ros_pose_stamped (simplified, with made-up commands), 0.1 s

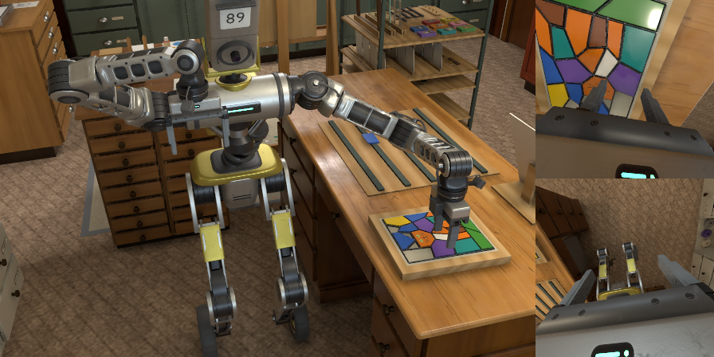R 318 -126 352, 0 0 -100, 0 -100 0, 110. L 469 444 75, 0 0 -100, 100 -3 0, 60. Base. Camera 1397 -177 931, -83 16 -54, 22 98 -5
right_pose: {position: {x: 0.3176, y: -0.1263, z: 0.3518}, orientation: {x: -1.000, y: 0.000, z: 0.000, w: 0.000}}
right_gripper: {position: 0.1100}
left_pose: {position: {x: 0.4690, y: 0.4444, z: 0.0752}, orientation: {x: 0.719, y: 0.695, z: 0.003, w: 0.000}}
left_gripper: {position: 0.0599}
base: {forward: 0.0000, left: 0.0000, turn_left: 0.000}

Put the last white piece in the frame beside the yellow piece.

left_pose: {position: {x: 0.4589, y: 0.4497, z: 0.0752}, orientation: {x: 0.722, y: 0.692, z: 0.003, w: 0.000}}
left_gripper: {position: 0.0449}
base: {forward: -0.0002, left: 0.0000, turn_left: 0.000}
